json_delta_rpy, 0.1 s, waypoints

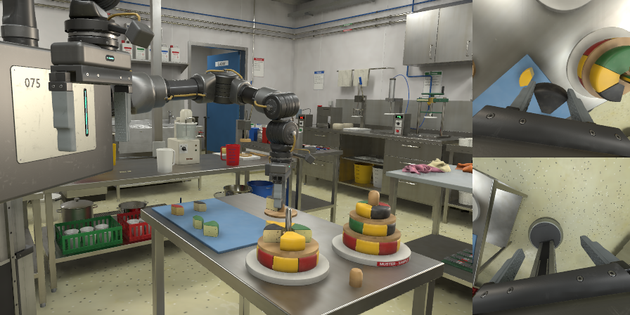R 347 -171 382, 0 0 -100, 0 -100 0, 110. L 493 486 136, 0 0 -100, 0 -100 0, 60. Base. Camera 680 -618 439, -28 95 -15, 96 29 2

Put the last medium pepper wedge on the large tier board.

{"right": {"position": {"x": 0.2, "y": -0.8, "z": -1.0}, "rotation": {"roll": 0.1, "pitch": 0.0, "yaw": 0.0}}, "left": {"position": {"x": 48.0, "y": -53.4, "z": 6.8}, "rotation": {"roll": 0.0, "pitch": 0.0, "yaw": -5.5}, "grip": 0.53}}
